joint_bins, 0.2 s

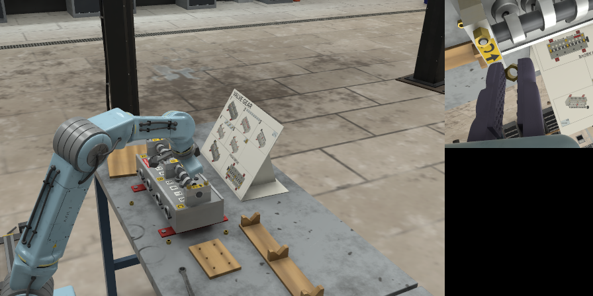R joints 11 20 40 94 -21 55 11, 559 211 216, 29 29 -91, -10 96 27, 12. Torso joints 438. Base. Camera 83 -1005 922, 39 81 -43, 90 -43 1

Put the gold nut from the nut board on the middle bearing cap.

116 131 132 126 97 129 86 0 128 128 128 128
